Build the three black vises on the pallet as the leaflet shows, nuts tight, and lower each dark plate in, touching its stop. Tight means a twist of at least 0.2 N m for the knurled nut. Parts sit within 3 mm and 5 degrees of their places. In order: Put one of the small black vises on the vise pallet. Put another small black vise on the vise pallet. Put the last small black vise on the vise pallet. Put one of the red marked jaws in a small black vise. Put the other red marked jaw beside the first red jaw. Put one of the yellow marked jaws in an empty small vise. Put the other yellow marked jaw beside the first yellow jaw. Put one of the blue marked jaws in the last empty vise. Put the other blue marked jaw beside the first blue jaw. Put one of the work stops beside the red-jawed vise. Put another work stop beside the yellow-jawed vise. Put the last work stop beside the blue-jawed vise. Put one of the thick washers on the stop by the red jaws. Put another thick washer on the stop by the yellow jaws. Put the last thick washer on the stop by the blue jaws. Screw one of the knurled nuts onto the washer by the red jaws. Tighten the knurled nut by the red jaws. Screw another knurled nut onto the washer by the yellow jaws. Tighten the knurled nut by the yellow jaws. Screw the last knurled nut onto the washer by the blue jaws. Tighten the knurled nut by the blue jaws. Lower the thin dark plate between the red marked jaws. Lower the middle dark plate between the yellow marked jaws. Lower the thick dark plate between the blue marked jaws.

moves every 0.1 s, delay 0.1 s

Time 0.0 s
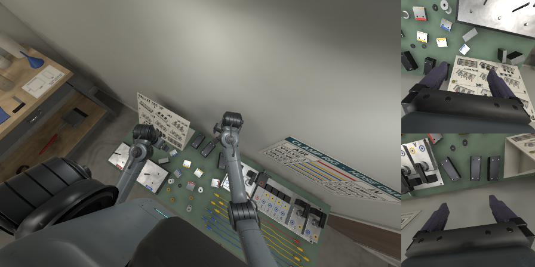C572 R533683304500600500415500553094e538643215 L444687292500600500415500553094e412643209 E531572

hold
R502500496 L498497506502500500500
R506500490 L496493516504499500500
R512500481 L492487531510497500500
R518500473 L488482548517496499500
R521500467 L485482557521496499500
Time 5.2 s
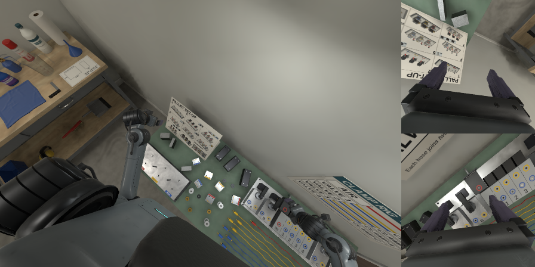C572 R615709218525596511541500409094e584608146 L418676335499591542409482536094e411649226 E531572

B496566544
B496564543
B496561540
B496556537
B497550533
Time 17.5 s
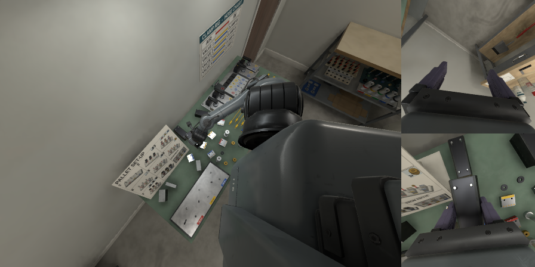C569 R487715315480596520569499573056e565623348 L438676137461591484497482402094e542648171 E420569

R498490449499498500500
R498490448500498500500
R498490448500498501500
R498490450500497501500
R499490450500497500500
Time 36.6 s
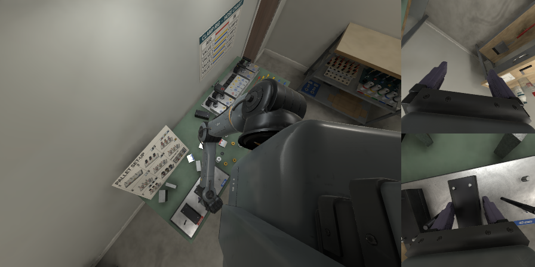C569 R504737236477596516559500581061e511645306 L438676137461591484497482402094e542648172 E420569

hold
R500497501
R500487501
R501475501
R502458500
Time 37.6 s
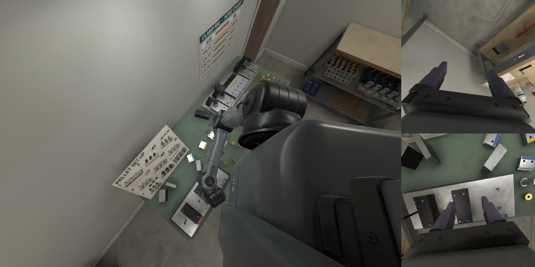C569 R504713252478596515556500583062e528641330 L438676137461591485497482402094e542648172 E420569

R498502559500496500500
R499503554501497499500e465455546
R500504552501497499500e466449540
R501503553500496499500e472446535
R500503555500496500500e488449533
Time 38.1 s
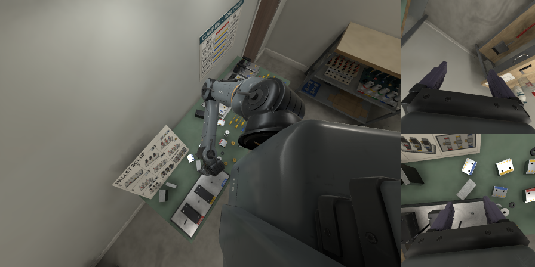C569 R504714283476596514550500587068e509614353 L438676137461591484497482402094e542648172 E420569

R501503559500495500500e514456534
R500503562500495500500e540462535
R499503564500495500500e555467530
R500503564500494500500e557469523
R500503565500494500500e548470516
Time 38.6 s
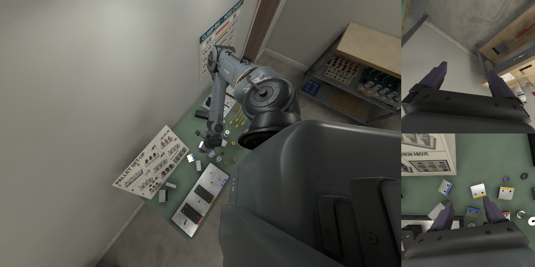C569 R503716316475596512542499591068e530594370 L438676137461591485497482402094e542648172 E420569

R499503565500494501500
R499503565500495501500
R499503564500495500500
R499503564500496500500
R500504563500496500500
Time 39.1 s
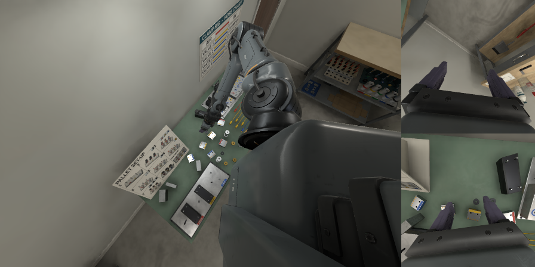C569 R503718352474596509532500595068e543582374 L438676137461591485497482402094e542648172 E420569

R500506562500496500500
R500512557500497500500
R500523547
R499530533500499500500
R499529516e478525493
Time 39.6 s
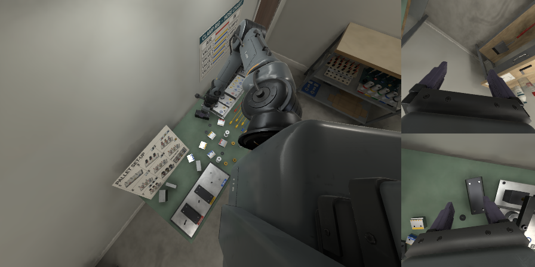C569 R503726383473596507527500596068e539587372 L438676137461591484497482402094e542648172 E420569

R500523505
R500512500
hold
hold
hold
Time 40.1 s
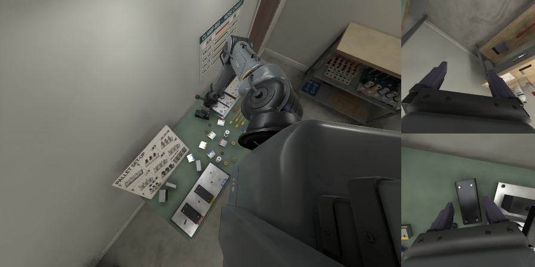C569 R503734385473596507526500597068e535593371 L438676137461591484497482402094e542648172 E420569

hold
R500502501
R499504501
R499505500
R500505500
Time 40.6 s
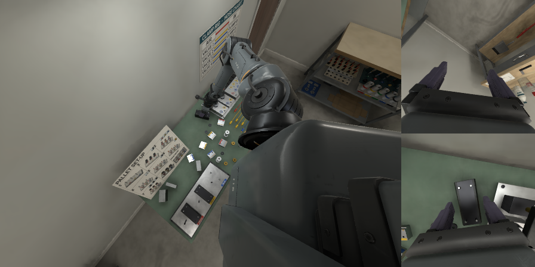C569 R502735385473596507526500597068e534595370 L438676137461591484497482402094e542648172 E420569

R501505500
R501505499
R500505500
R500505501
R500505500
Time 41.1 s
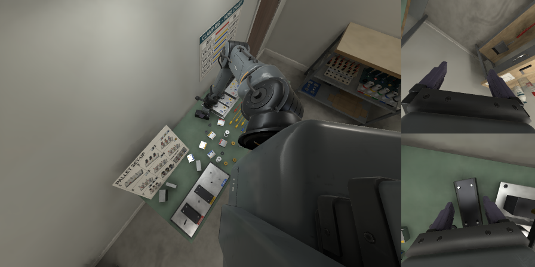C569 R502738385473596507526500597068e533597369 L438676137461591484497482402094e542648172 E420569

R500506499
R500506500
R500505500
R500505501
R500505500
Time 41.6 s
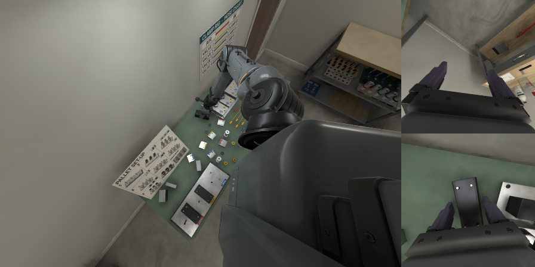C569 R502741385473596507526500596068e531601367 L438676137461591484497482402094e542648172 E420569

R500505499
R500505500
R500505501
R500505500
R500505500
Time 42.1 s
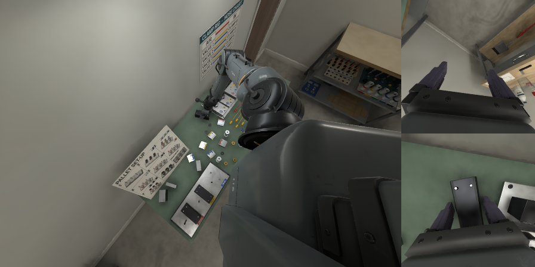C569 R502744385473596507526500597068e531604366 L438676137461591484497482402094e542648172 E420569

R500504500
R500502500
R500501500
hold
hold
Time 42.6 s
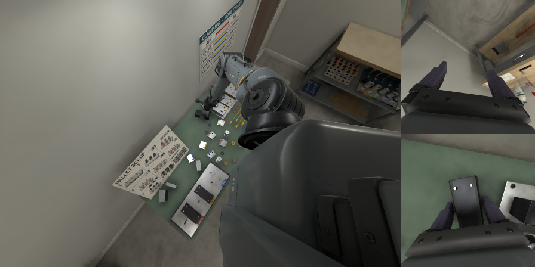C569 R502746385473596507526500596068e530605365 L438676137461591484497482402094e542648172 E420569

R500500500500500500460
R500500500500500500460
R500500500500500500460
R500500500500500500460
R500500500500500500490
R500500500500500500490
R500498500500500500490
R500493500
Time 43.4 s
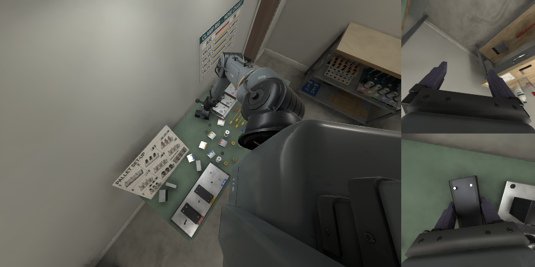C569 R502746385473596507526500596056e530605365 L438676137461591484497482402094e542648172 E420569

R500484500
R499471501
R500456498
R503454485500502500500
R505460471500503500500
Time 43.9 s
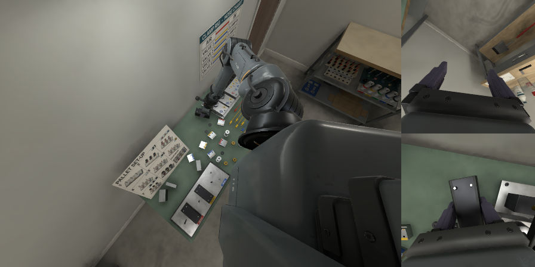C569 R503733383474596508527499596056e534594370 L438676137461591484497482402094e542648172 E420569

R505472458500503501500
R506481454500503501500
R507486452499504501500
R508488452499504501500
R509490452500504500500
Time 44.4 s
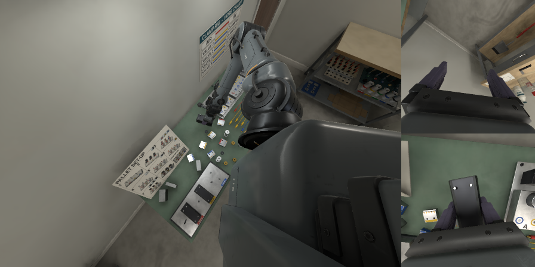C569 R508722356474596510534500594056e543584373 L438676137461591484497482402094e542648172 E420569

R509490452500504500500
R508490451499505500500
R508490451499505500500
R508490451500505500500
R509490451500505500500
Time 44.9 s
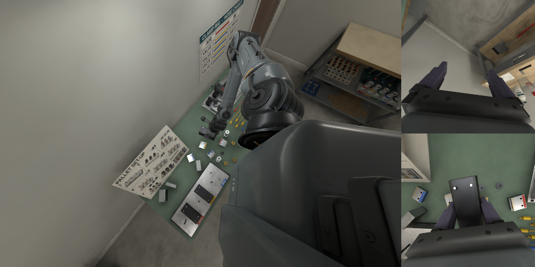C569 R513719328476596513543499590056e539592371 L438676137461591484497482402094e542648172 E420569

R509490451499505501500
R509489451499504500500
R509489451500504500500e483532484
R508490451500505501500
R508490450499504500500e484540474
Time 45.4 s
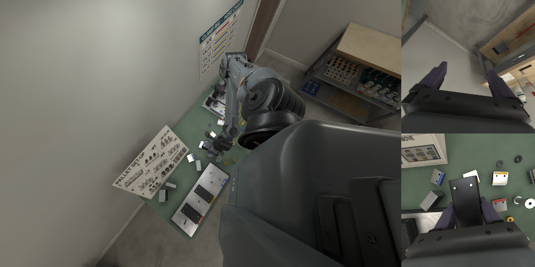C569 R517716301476596515551500586056e531609363 L438676137461591484497482402094e542648172 E420569

R509490451499504500500e480544466
R509491453500504500500e461545456
R508493455500503500500e437537446
R505496457500502500500e435527443
R504500459501501501500e455523446
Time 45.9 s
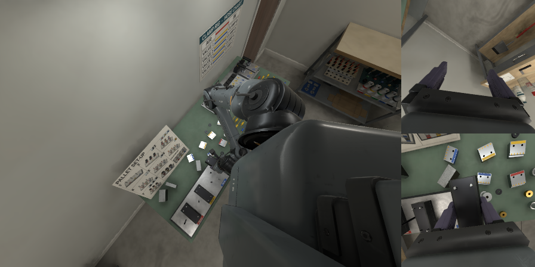C569 R522714275478596516558500582056e510630338 L438677137461591484497482402094e542648172 E420569

R505510465500501501500e492524463 Le500503499
R504519473e523524483
R503525486e541518499
R499526495e545510506
R498521501e532505505
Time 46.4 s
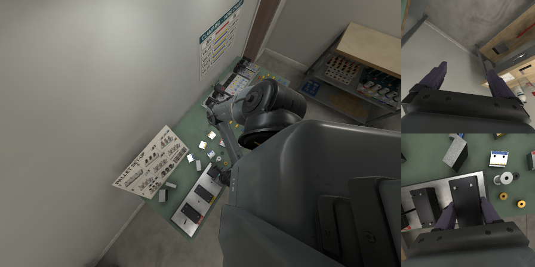C569 R525726263479596516559500581056e526640330 L438676137461591484497482402094e542648172 E420569

R499512502e516502502
R498504500e503500500
Re497499500
Re494499500
R500495501501500500500
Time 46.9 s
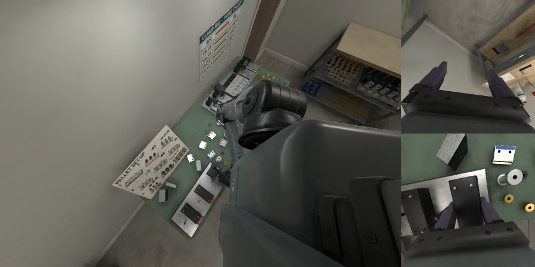C569 R524731264478596516558500581056e532641331 L438676137461591484497482402094e542648172 E420569

hold
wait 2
R500496500
hold
R499497499
hold
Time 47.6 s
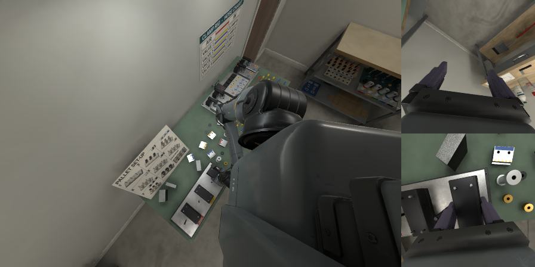C569 R524731264478596516558499581056e531641330 L438676137461591484497482402094e542648172 E420569

R499496500
hold
hold
hold
R499496499
R499498499
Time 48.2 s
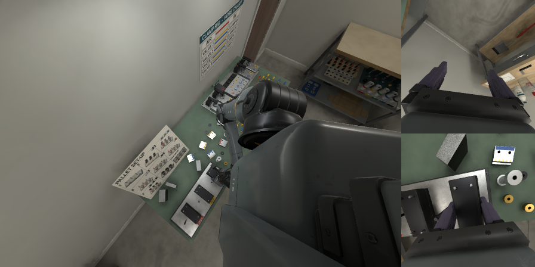C569 R524731264478596516558499581056e532641330 L438676137461591484497482402094e542648172 E420569

R499500499
R500500500
R500500501
R500501501
R500501500
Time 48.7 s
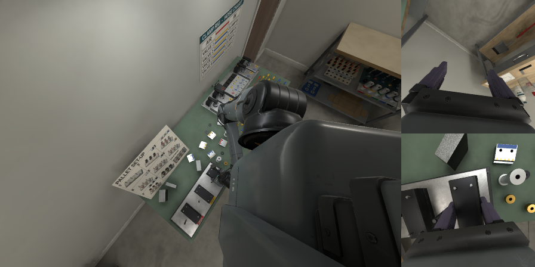C569 R524733264478596516558499581056e535641330 L438676137461591484497482402094e542648172 E420569

R500501499
R499501500
R499500500
R500500500500500501500
R500500500
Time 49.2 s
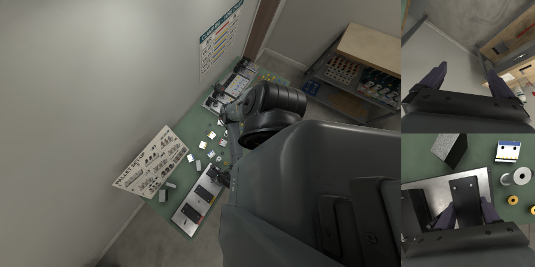C569 R524736264478596516558499581056e537642329 L438676137461591484497482402094e542648172 E420569

hold
R500495500
hold
hold
hold
hold
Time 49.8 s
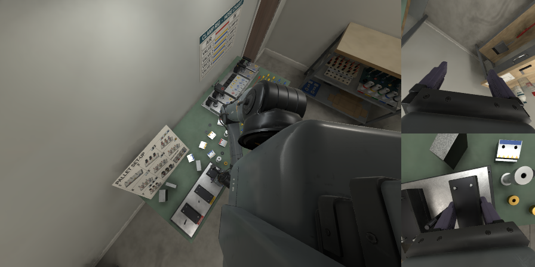C569 R524737264478596516558500581056e536642329 L438676137461591484497482402094e542648172 E420569

hold
R499500500500500500514
R499500500500500500505
hold
hold
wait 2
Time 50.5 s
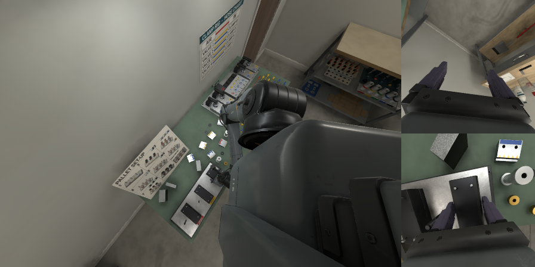C569 R524737264478596516558500581061e536642329 L438676137461591484497482402094e542648172 E420569

R500497500
R500488501
R499477501
R500465501
R502461506
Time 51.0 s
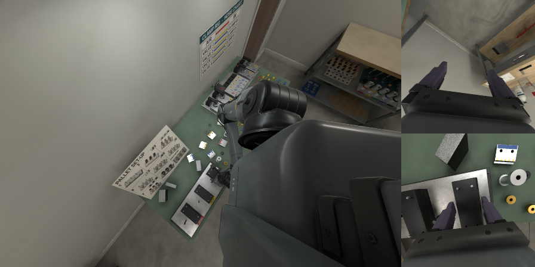C569 R524729264478596516558500581061e526640330 L438676137461591484497482402094e542648172 E420569

R507470526499499498500
R513482543498498495503
R517494547498497494500
R513502541498497495500
R511505539497497496500
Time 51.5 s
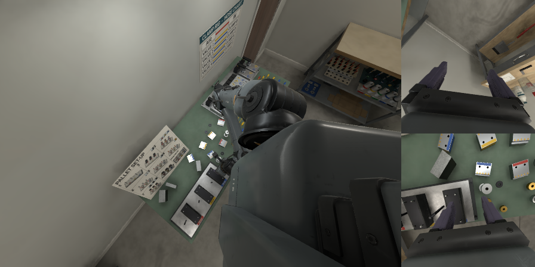C569 R529718281484598513556498583063e537624352 L438676137461591485497482402094e542648172 E420569

R512506544496497495500
R516508549495496493500
R518509552495496493500
R518511552495496493500
R516517549495497493500
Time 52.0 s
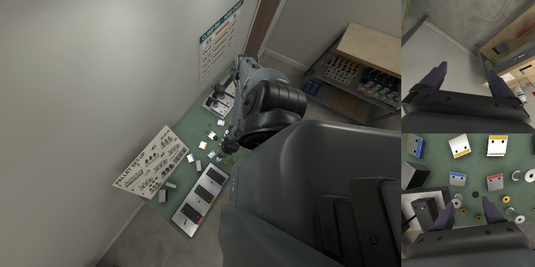C569 R537723307494600505549499587064e548601367 L438676137461591485497482402094e542648172 E420569

R513524542496498495500
R508532530498499497500
R506536518
R502531508
R501522503e493517492
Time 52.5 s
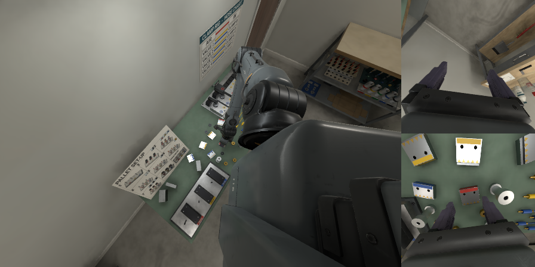C569 R542737324500600500547500588064e547602367 L438676137461591484497482402094e542648171 E420569

R500511500
R499503500
hold
hold
hold
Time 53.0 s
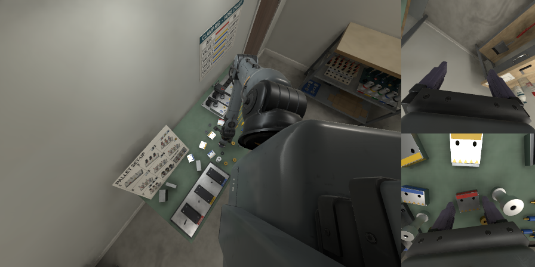C569 R542743324500600500547500588064e545607365 L438676137461591484497482402094e542648172 E420569

hold
R501499500
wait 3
R500501500
R501503500
R501504499
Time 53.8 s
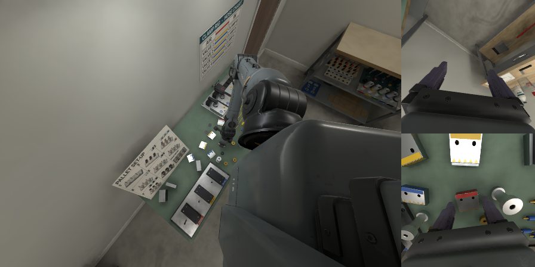C569 R542743325500600500547500588064e545607365 L438676137461591484497482402094e542648172 E420569

R501505499
R500505500
R499505501
R499505500
R500505499
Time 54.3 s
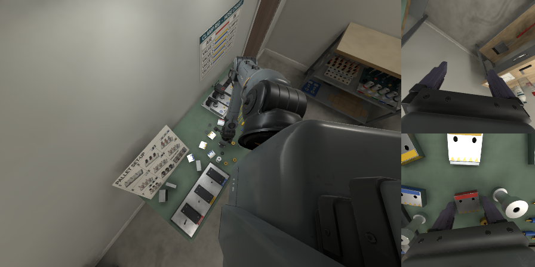C569 R542746325500600500547500588064e545609363 L438676137461591484497482402094e542648172 E420569

R500505500
R500505501
R500504501
hold
hold
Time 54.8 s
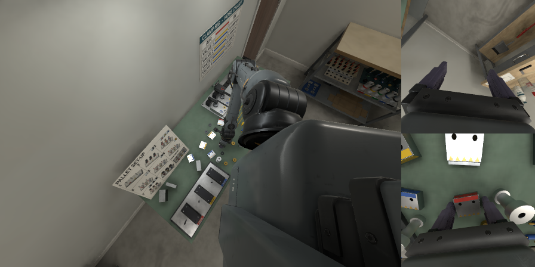C569 R542748324500600500547500588064e545611362 L438676137461591484497482402094e542648172 E420569

hold
R500500500500500500460
R500500500500500500460
R500500500500500500460
R500500500500500500460
R500500500500500500490
R500500500500500500490
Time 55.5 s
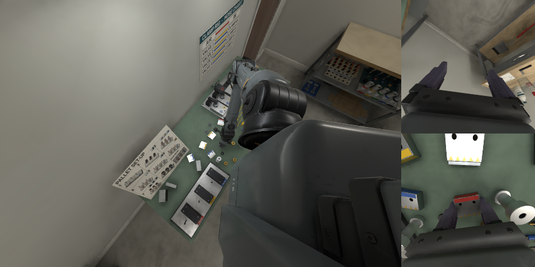C569 R542748324500600500547500588052e545611362 L438676137461591484497482402094e542648172 E420569

R500495500500500500490
R500486499
R497472495
R493458489
R487456478500501500500
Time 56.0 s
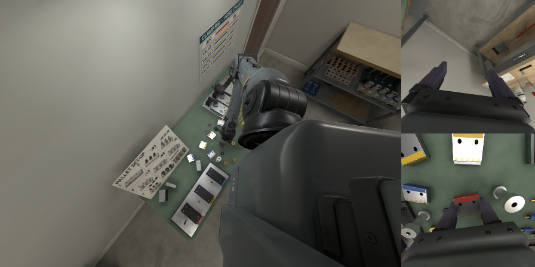C569 R541737322500600500547500588052e546603367 L438676137461591485497482402094e542648172 E420569

R480463465
R473474454500502500500
R470483450
R470488448500502500500
R470490448e476534480
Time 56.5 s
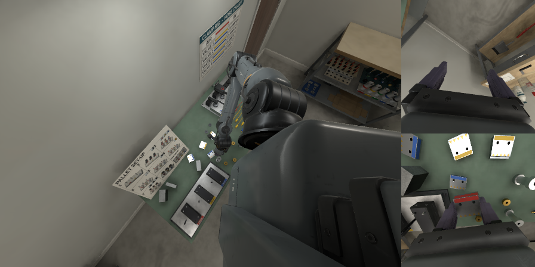C569 R527723298500600501550499587052e541609364 L438676137461591484497482402094e542648171 E420569

R470490448499502500500e474537474
R469490448500502500500
R470490448500502500500
R470490448500502500500
R471490449500502499500
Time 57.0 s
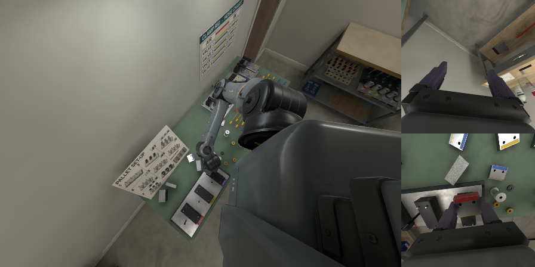C569 R510718269500600500553500585052e528631343 L438676137461591484497482402094e542648171 E420569

R470491448500503499500e468533439
R471491448e448516444
R473491452500502500500e431497452
R474491456e430485456
R473491455500502499500e437479452
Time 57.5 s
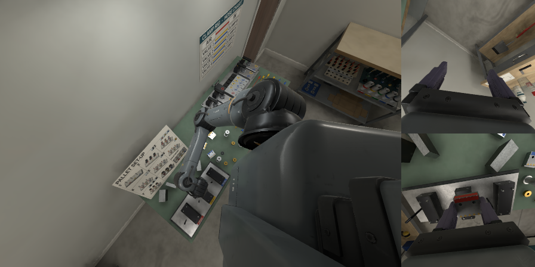C569 R496714244500600500556500583052e506639319 L438676137461591484497482402094e542648171 E420569

R472491451500502499500e444474448
R471496450e454472446
R473505454500501500500e466474449
R479519465e483485459
R486529476
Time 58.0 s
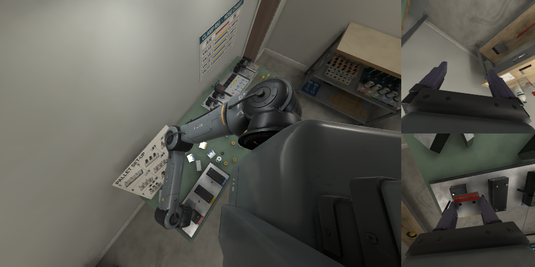C569 R482714218500600501558499581052e479625291 L438676137461591484497482402094e542648171 E420569

R493529488
R498521496
R500510500
hold
hold
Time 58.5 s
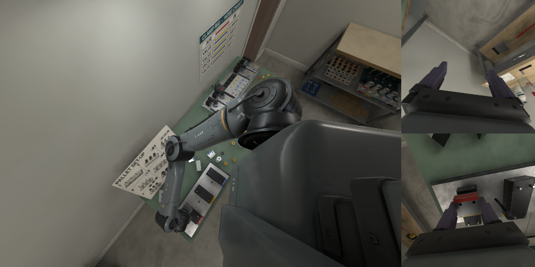C569 R479725213500600500558500581052e480626282 L438676137461591484497482402094e542648171 E420569

hold
R501500500
hold
R501500500
R500502500
R500504500
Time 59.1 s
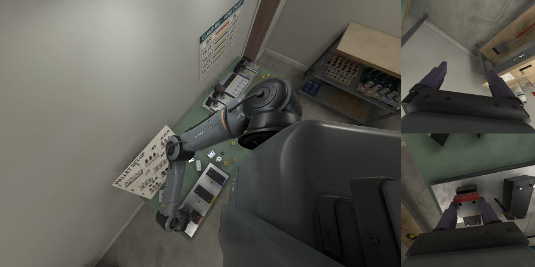C569 R479726213500600500558500581052e480627282 L438676137461591484497482402094e542648171 E420569

R500504500
R500503500
R500503500
R500504500
R500504500
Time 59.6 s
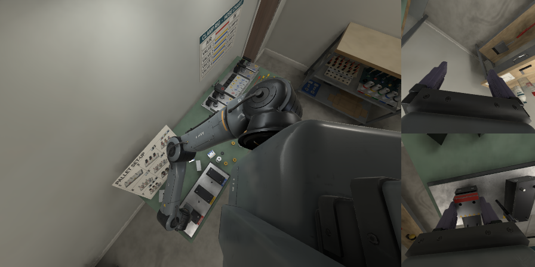C569 R479729213500600500558500581052e481627281 L438676137461591484497482402094e542648171 E420569

R500503500
hold
R500501500
hold
hold
R500499500
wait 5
R500500499500500500515
R500500499500500500507
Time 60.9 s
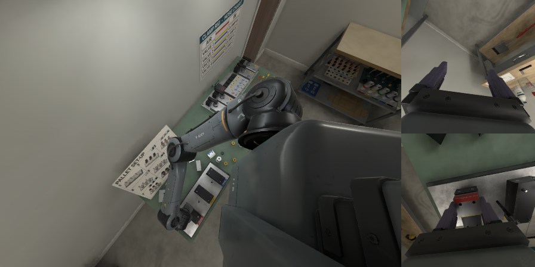C569 R479729213500600500558500581052e482627281 L438676137461591484497482402094e542648171 E420569

hold
R500500500
R500495501
R500485501
R503477510500501500500
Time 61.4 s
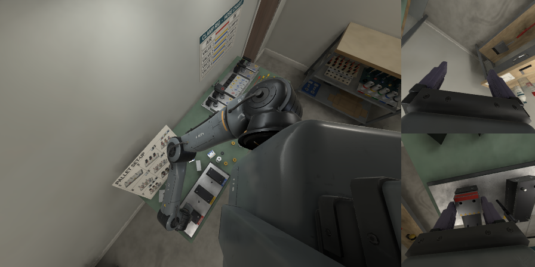C569 R479726213500600500558500581059e481627282 L438676137461591484497482402094e542648171 E420569

R510472525500503500500
R517478542501506500500
R521490553500508500500
R523499558500510500505
R525503560501512500500
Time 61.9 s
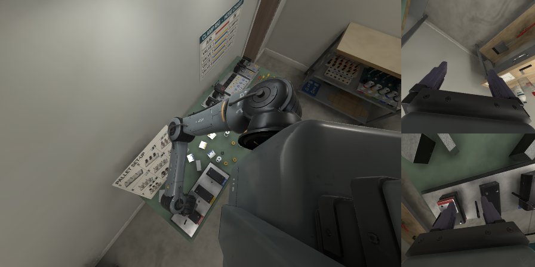C569 R488717236500600500568500573059e482627307 L438676137461591485497482402094e542648172 E420569

R525504559500514499500
R524504559500514499500e525490559
R524503559500515500500e528485557
R524503558500516500500
R524504559500516500500
